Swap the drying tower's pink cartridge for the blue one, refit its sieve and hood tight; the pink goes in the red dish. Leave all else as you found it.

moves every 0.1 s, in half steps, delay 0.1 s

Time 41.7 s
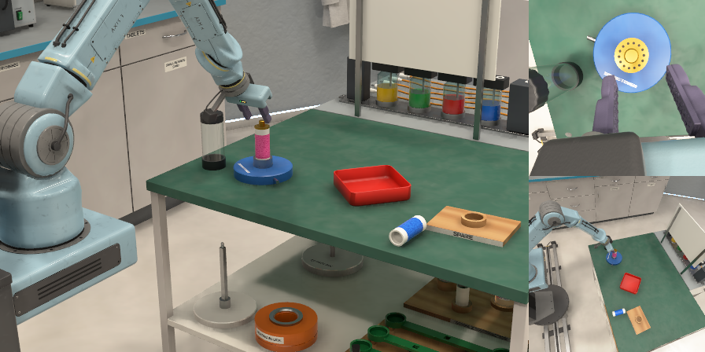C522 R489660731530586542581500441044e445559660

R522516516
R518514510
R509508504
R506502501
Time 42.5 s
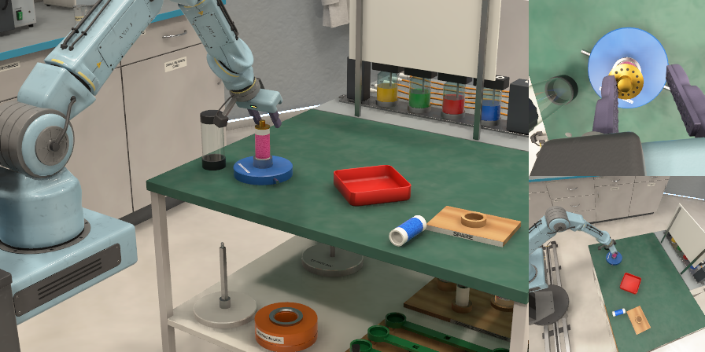C522 R494664734530586542581500442044e450564661

R500500500500500500460
R498500499500500500469
hold
R500500500
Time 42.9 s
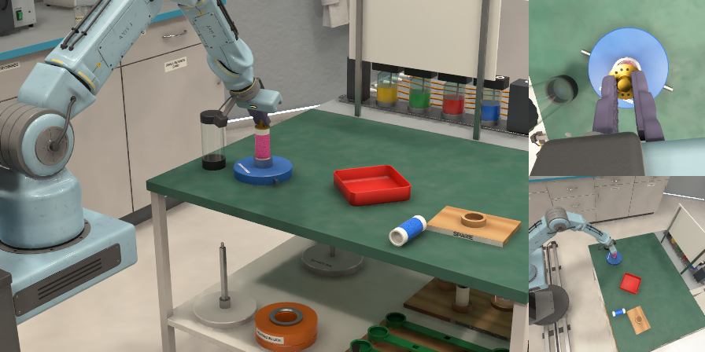C522 R494664734530586542581500442013e450564661

hold
hold
hold
hold
R500494500
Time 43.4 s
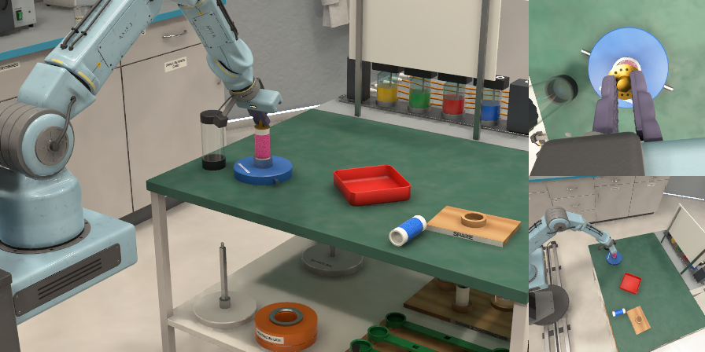C522 R494664734530586542581500442012e450564661

R500486500
R501478498500502500500
R501478492
R507484475500504500500
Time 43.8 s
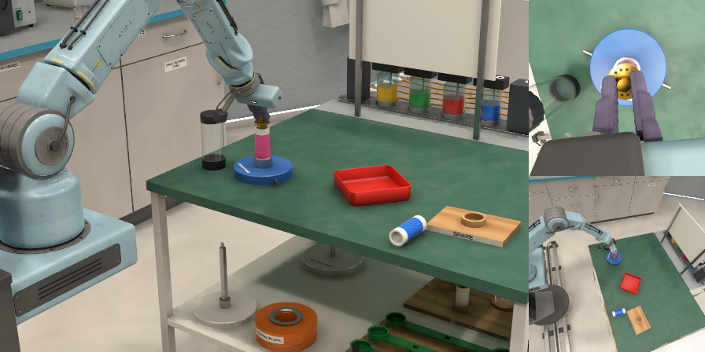C522 R494661734531586542581500441012e450562660

R512492457500506500500
R515506435499510502500
R517526420499512502500
R520546417500512500500
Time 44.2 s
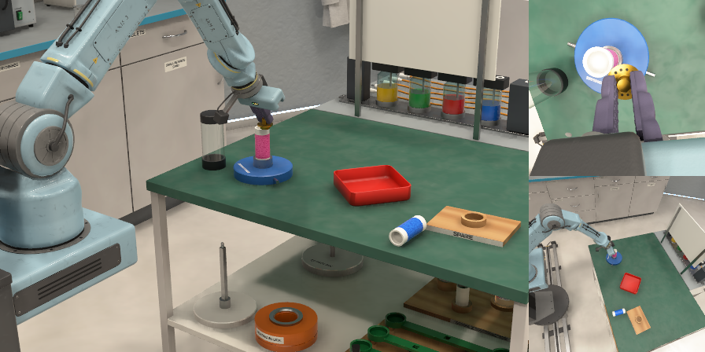C522 R496661723532586540577500436012e449558656

R518564423500510500500
R515578430498510499500
R512584442498508499500e493546551
R510582456500506500500e498554551
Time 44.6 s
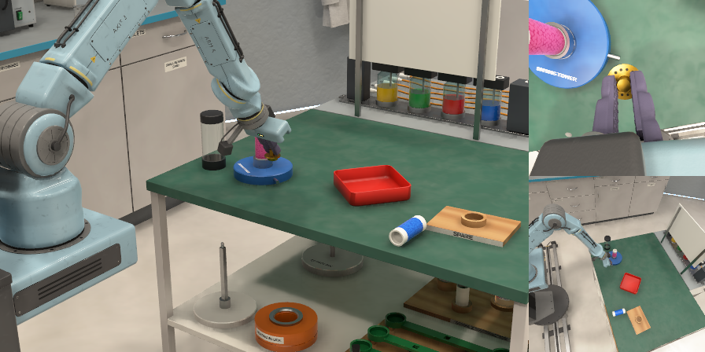C522 R499675707535586537572500431012e448560660

R509576469500506500500e504554543
R504558484e506546533
R500542496e503534523
R501524498
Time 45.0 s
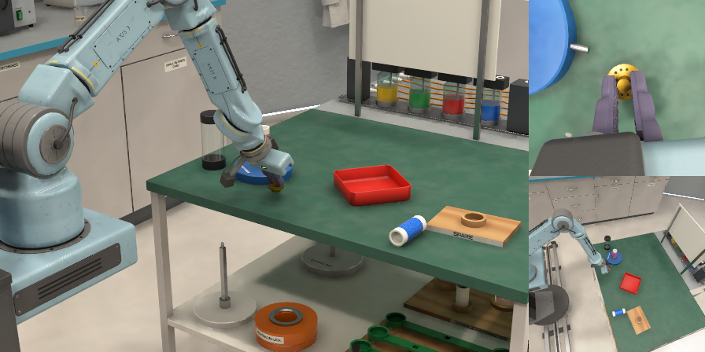C522 R501689702536586536570500429012e449571669

R501512498
hold
hold
R497502501500500500514
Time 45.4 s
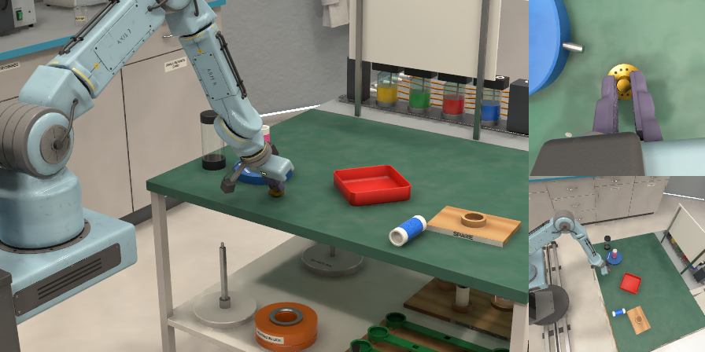C522 R501691701537586536570500428012e449574671

hold
hold
hold
hold
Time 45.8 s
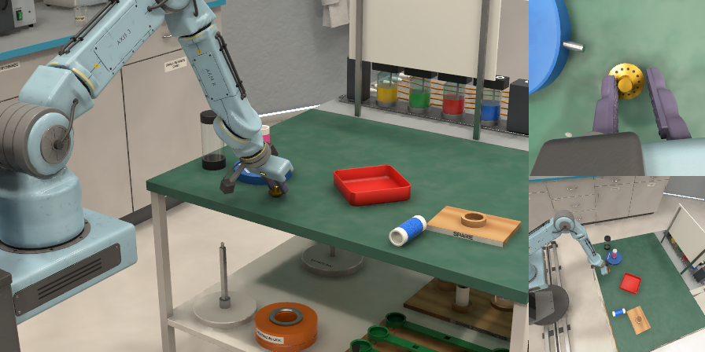C522 R501692701537586536570500428026e449575671

hold
R500496500
R496494498
R490486502500498500500
R481472509
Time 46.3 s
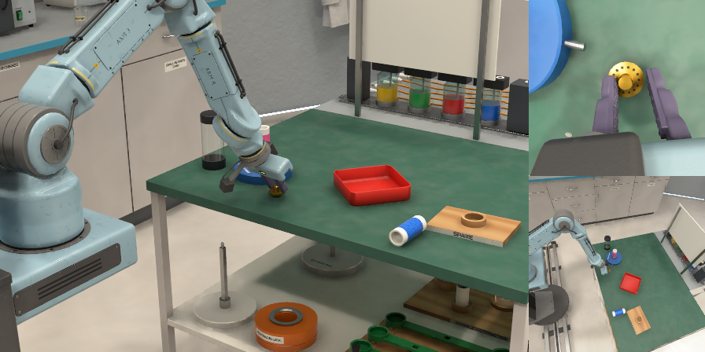C522 R500691701537586536570500428026e448574671

R472460521501496498533
R460450537503492499500
R454446557503488499500
R450444572503486499500
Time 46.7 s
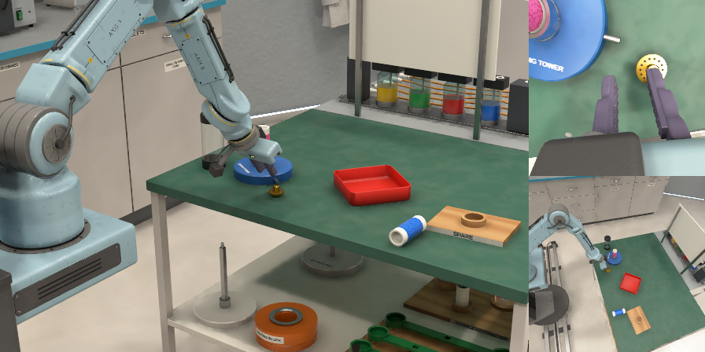C522 R493682708536585539573500432026e443567669

R449448574503486497500
R453454569503486497500
R465466552501490498500
R479476534501494498500
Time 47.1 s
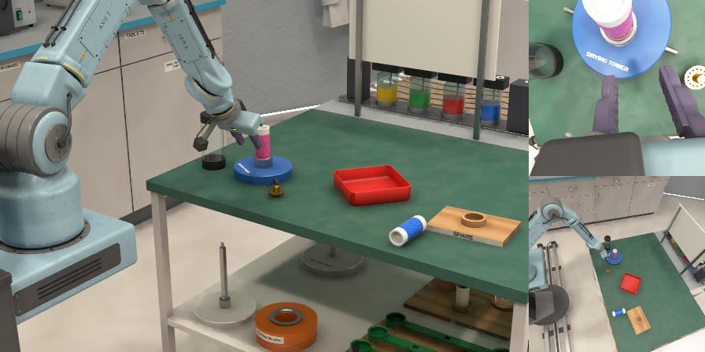C522 R483671723533584544580500440044e435561669

R485488520
R494496508502498501500
hold
hold
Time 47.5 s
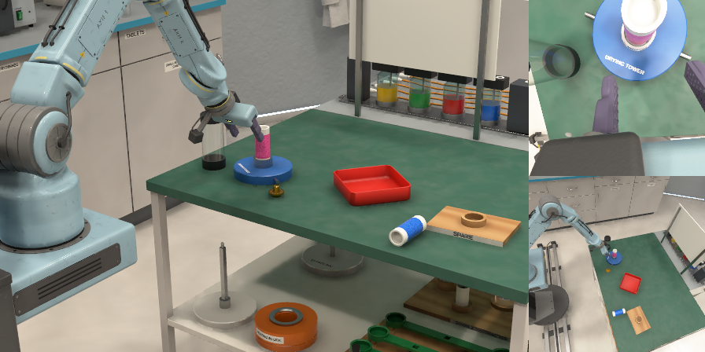C522 R481669726532583545581500441059e433559668

hold
R507504505
R515510511
R526518522
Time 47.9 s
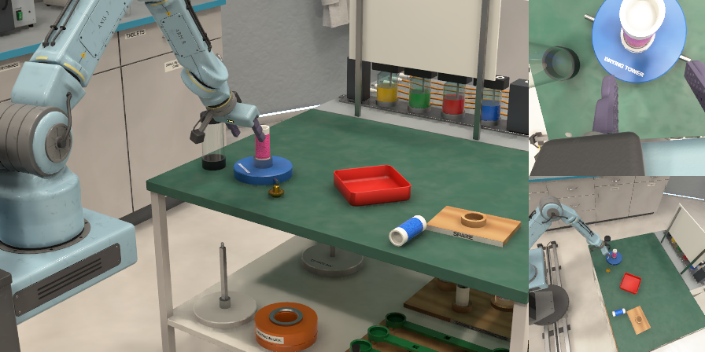C522 R482669727532583545581500442059e434560668

R532520531
R535522535
R532518533
R526516526
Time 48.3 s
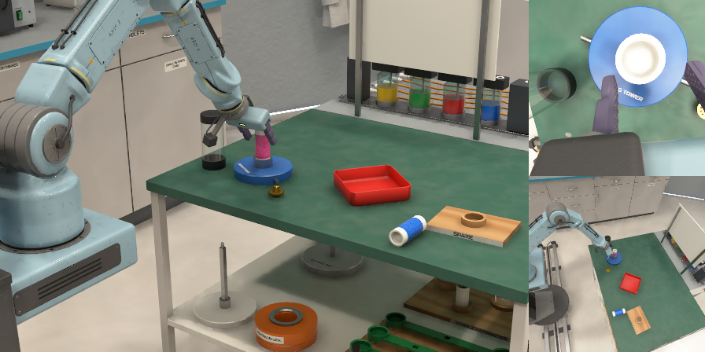C522 R488674733532583545581500442059e441566670

R524512521
R514506513
R509502504
hold
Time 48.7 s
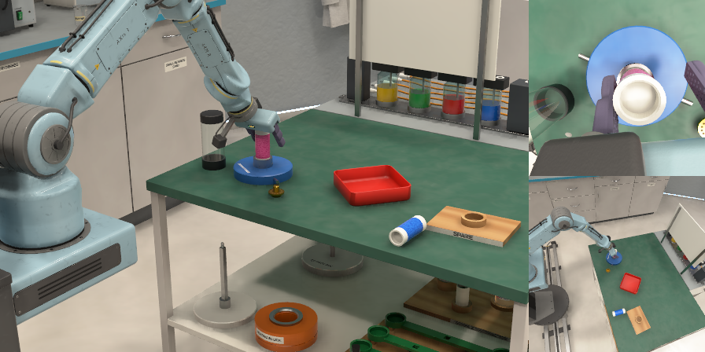C522 R493676737532583545581500442059e446571670

hold
R500500500500500500460
R500500500500500500460
R500500500500500500460
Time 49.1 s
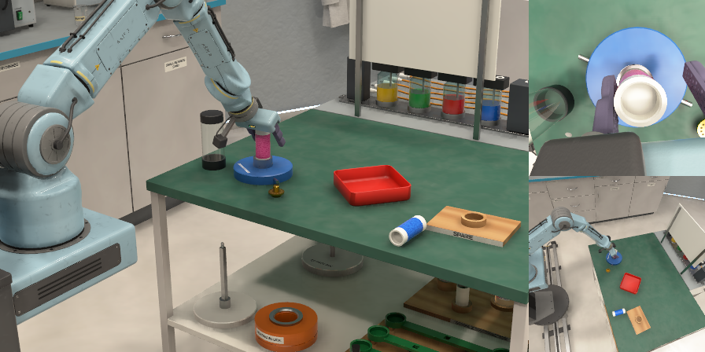C522 R493676737532583545581500442054e446571670

R500500500500500500460
R500500500500500500465
hold
hold
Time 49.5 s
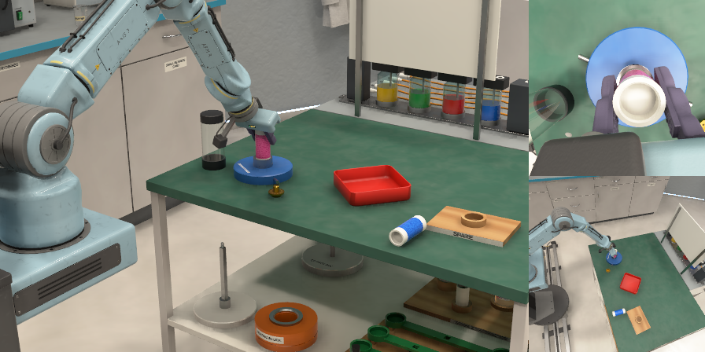C522 R493676737532583545581500442033e446571670

hold
R500494500
R500484500
R501472498
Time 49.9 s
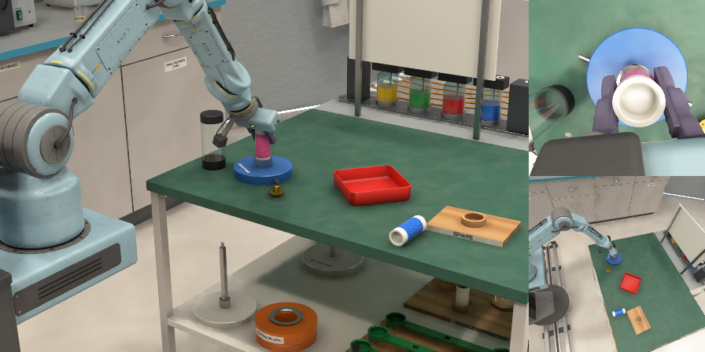C522 R493675737532583545581500442033e446571670

R502462496
R509462495500502500500
R519468491498504499500
R542484479498506499500
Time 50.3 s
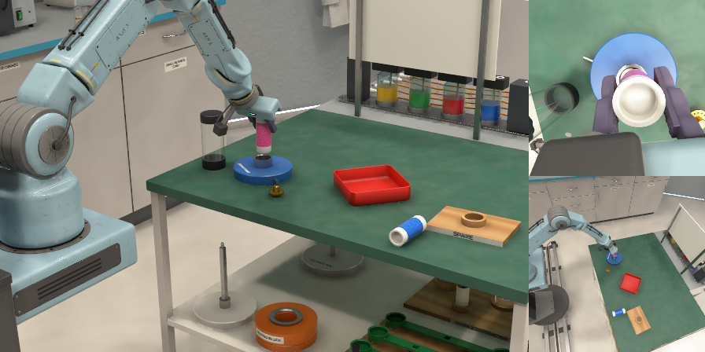C522 R494668736533583545581500441033e447567666

R561496469500510500500
R583504457499514502500
R591506454499516502500
R598506448500516500500
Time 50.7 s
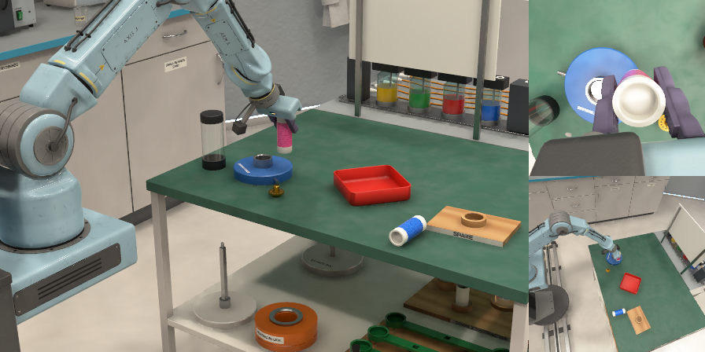C522 R509667729536584541575500434033e454567661

R595506449500516500500
R598506448500518500500
R598506448501518498500e555530463
R597506450501518498500e553534462
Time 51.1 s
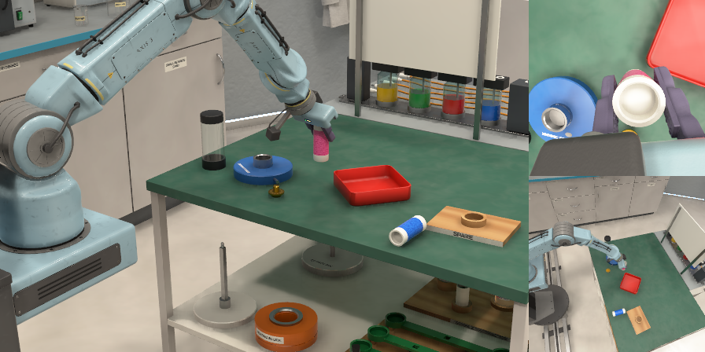C522 R529668718541584536566500425033e466572653

R595508449501516498500e549538467
R584516455500514500500e539540475
R570524463501512498500e533542484
R548538475501508498500e524542495
